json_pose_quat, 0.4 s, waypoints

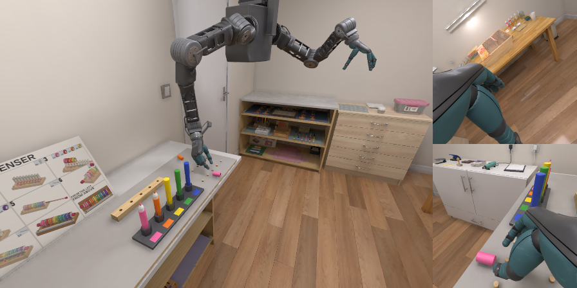R 75 -545 69, 51 16 -84, 31 -95 0, 20, tips 15 22 124, 15 71 125, 6 44 74, -10 41 66. L 543 168 477, 0 0 -100, -100 0 0, 96, tips 15 12 123, 21 -106 124, 4 -106 125, -13 -107 122. Base. Camera 587 -1180 570, -53 73 -43, 81 59 -1
{"right": {"position": [0.075, -0.545, 0.069], "rotation": [0.043, -0.948, -0.149, -0.276], "gripper": 0.020, "thumb": [0.015, 0.022, 0.124], "index": [0.015, 0.071, 0.125], "middle": [0.006, 0.044, 0.074], "ring": [-0.010, 0.041, 0.066]}, "left": {"position": [0.543, 0.168, 0.477], "rotation": [0.000, 0.707, -0.707, 0.000], "gripper": 0.096, "thumb": [0.015, 0.012, 0.123], "index": [0.021, -0.106, 0.124], "middle": [0.004, -0.106, 0.125], "ring": [-0.013, -0.107, 0.122]}, "base": [0.000, 0.000, 0.000]}

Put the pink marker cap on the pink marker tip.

{"right": {"position": [0.106, -0.540, 0.035], "middle": [0.007, 0.043, 0.074]}}
